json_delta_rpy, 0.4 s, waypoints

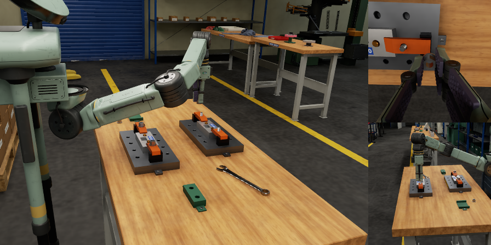R 754 149 128, 1 1 -100, -3 100 1, 16. Base. Camera 231 -1141 540, 31 88 -35, 95 -32 3

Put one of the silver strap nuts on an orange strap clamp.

{"arm": {"position": {"x": -7.0, "y": -44.9, "z": -11.1}, "rotation": {"roll": -0.4, "pitch": 0.3, "yaw": 29.4}, "grip": 0.00}}
